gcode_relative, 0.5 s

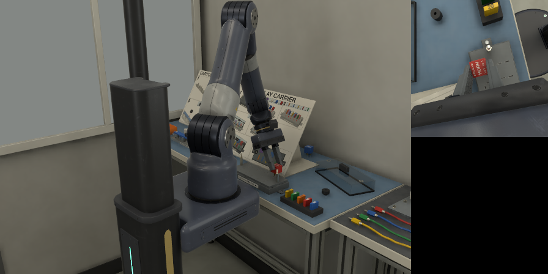R 385 28 74, -6 -45 -89, -99 13 0, 27. Base. Camera -671 -804 636, 63 71 -32, 74 -67 -3

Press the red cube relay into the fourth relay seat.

G91 G1 X-3.4 Y5.4 Z-5.8 A0.3 B-0.3 C0.0 S0.0
